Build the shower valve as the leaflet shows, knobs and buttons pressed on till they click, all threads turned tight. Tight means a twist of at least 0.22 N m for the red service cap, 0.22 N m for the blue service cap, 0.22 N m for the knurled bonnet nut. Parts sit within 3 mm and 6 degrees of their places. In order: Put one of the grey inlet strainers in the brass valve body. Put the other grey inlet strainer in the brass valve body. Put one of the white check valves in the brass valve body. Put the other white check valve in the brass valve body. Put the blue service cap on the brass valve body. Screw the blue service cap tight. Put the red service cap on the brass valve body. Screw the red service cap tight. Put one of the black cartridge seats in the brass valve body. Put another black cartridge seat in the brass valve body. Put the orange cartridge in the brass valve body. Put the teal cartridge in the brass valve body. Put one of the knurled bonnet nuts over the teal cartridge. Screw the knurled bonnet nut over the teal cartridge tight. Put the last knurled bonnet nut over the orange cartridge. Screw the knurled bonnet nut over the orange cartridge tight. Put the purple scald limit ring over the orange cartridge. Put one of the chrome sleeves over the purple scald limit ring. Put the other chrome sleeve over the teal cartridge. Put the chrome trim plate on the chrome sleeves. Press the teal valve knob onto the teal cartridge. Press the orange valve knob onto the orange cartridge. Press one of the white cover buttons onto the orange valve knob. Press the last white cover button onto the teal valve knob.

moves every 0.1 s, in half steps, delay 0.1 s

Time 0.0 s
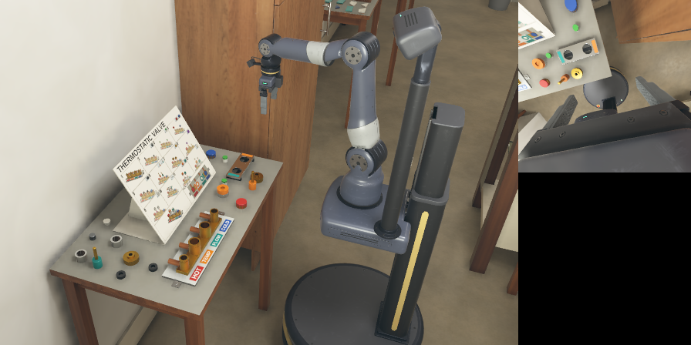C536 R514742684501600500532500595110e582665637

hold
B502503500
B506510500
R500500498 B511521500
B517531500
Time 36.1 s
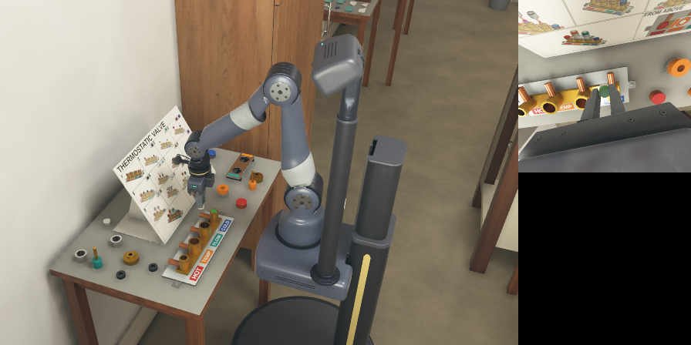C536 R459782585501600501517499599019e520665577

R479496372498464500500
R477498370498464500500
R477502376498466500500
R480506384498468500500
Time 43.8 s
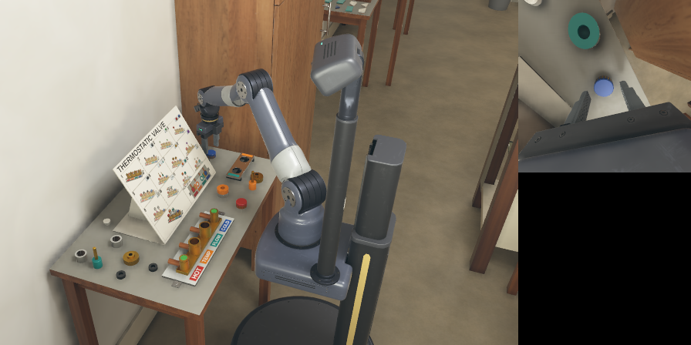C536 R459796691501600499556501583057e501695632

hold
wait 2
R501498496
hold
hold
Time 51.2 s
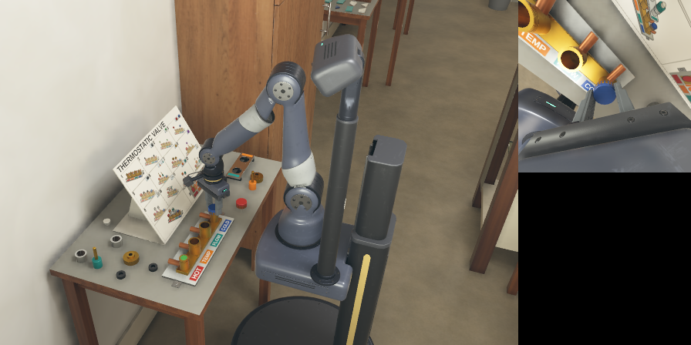C536 R470789589501600500440501580037e522664579

R502502502500620500500
R502502502500616500500
R502502502500618500500
R502502500500618500500
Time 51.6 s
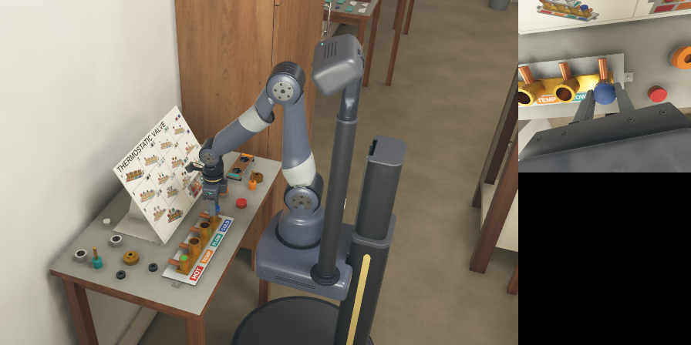C536 R470789589501600500524500597037e522665579

R502502500500618500500
R502502500500618500500
R502502500500618500500
R502502500500618500500
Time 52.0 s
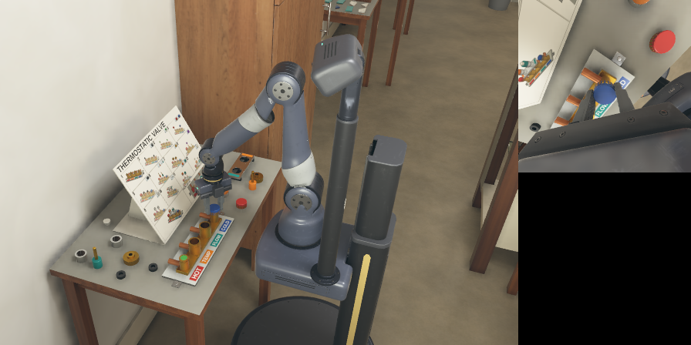C536 R470789589501600500591499541037e522665579

R502502500500618500500
R502502500500620500500
R502502500500618500500
R502502500500618500500
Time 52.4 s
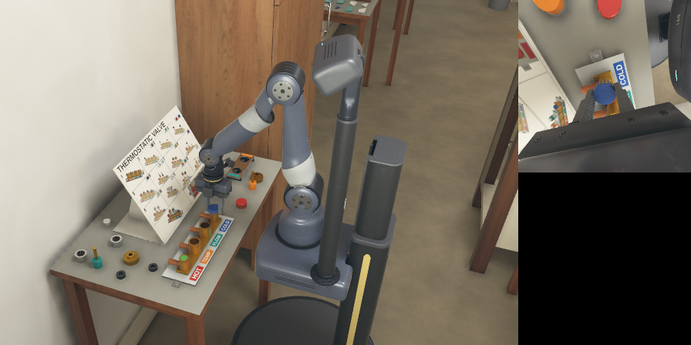C536 R470789589501600500589499455037e522665579

R502502500500618500500
R502502500500616500500
R502502500500610500500
R502502500500568500500
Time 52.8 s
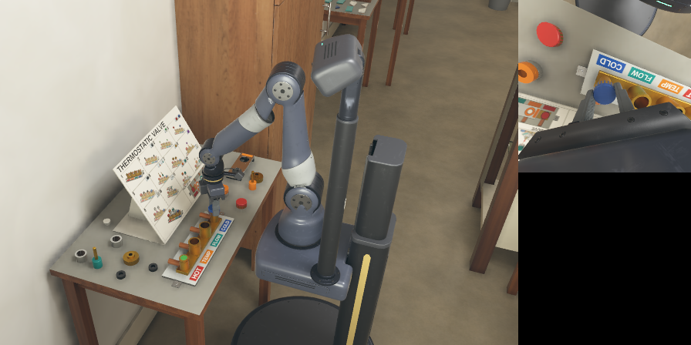C536 R470789589501600500522500402037e522665579

R502502500500524500500
R502502500500504500500
hold
R502502500500492500510
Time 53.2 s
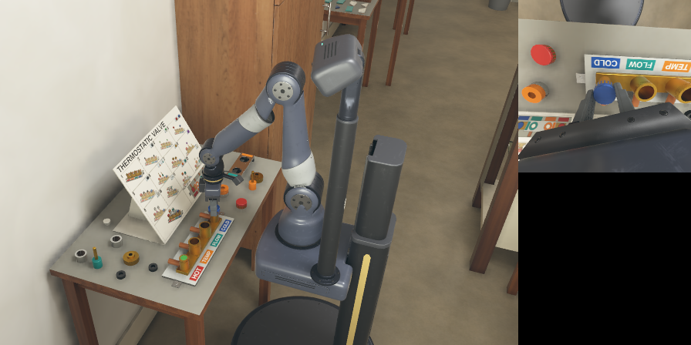C536 R470789589501600500501500400037e522665579

R500502500500450500507
R500502500500404500500
R500500502500382500500
R502498502500382500500
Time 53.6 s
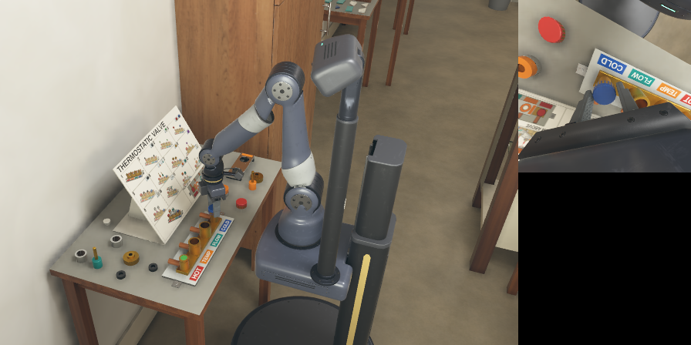C536 R470789589501600500548500412044e522665579

R502498500500384500500
R502500500500382500500
R500500502500380500500
R500500502500380500500
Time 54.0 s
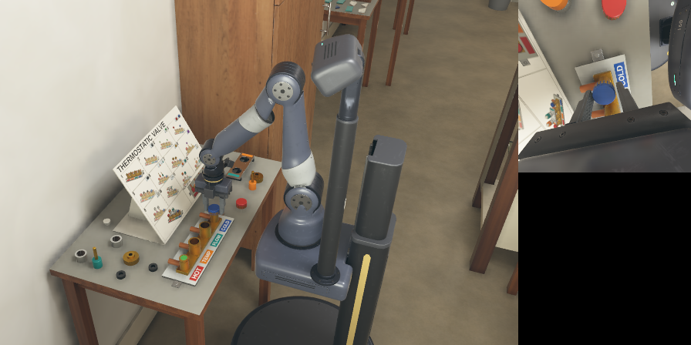C536 R470789589501600500598499482044e522665579

R500500500500380500500
R502500500500380500500
R502500500500382500500
R500498502500382500500
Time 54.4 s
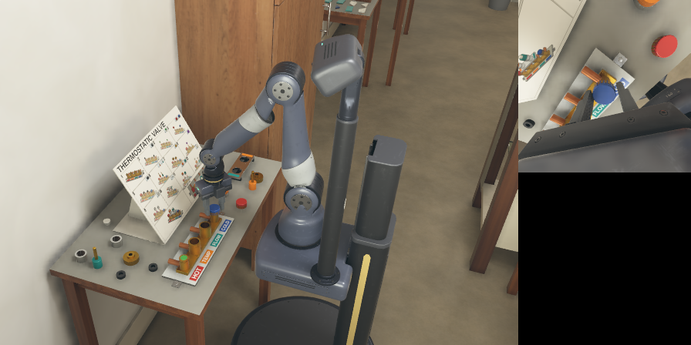C536 R470789589501600500575500566044e522665579

R500498502500382500500
R500500500500384500500
R500500500500382500500
R500500500500380500500
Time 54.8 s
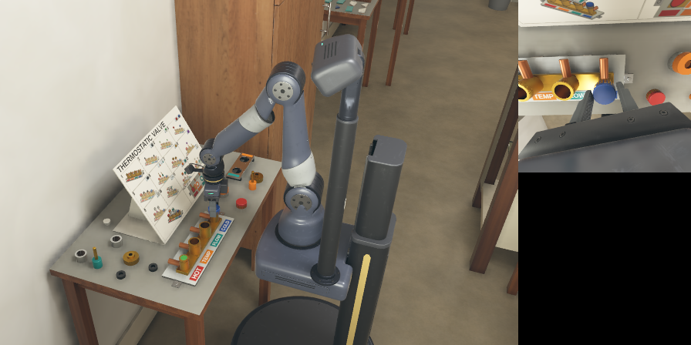C536 R470789589500600500496500600044e522665579

R502500502500380500500
R502500502500384500500
R502500502502380500500
R500498500502380500500
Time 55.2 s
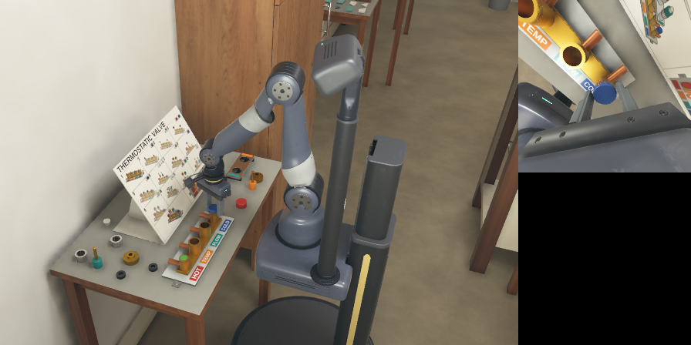C536 R470789589501600499419501558044e522665579

R500498500500382500500
R500500500500382500500
R500500500500384500500
R502500500500382500500
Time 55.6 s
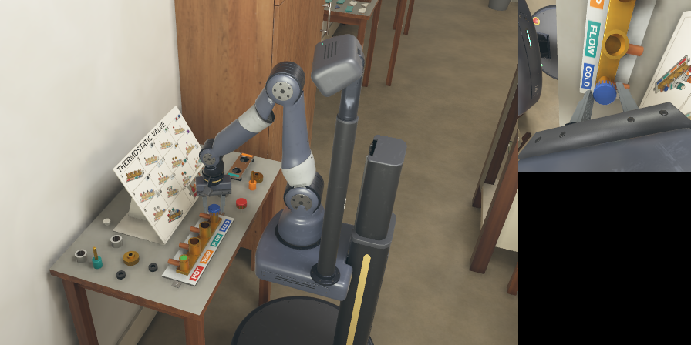C536 R470789589501600500404501472044e522665579

R502500502500382500500
R500500502500390500500
R500498502500432500500
R500498500500476500500
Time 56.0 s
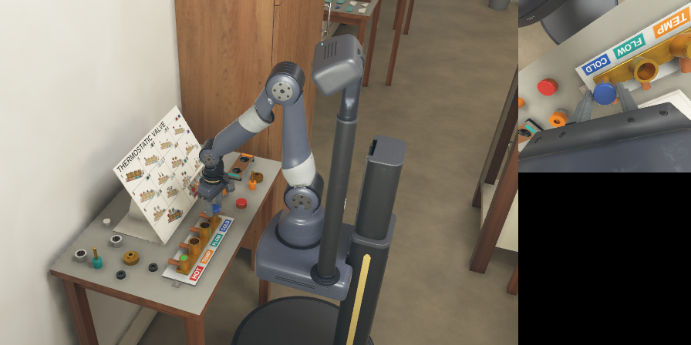C536 R470789589501600500455500411044e522665579

R502500500
hold
R500500502500510500484
R500500502500552500500
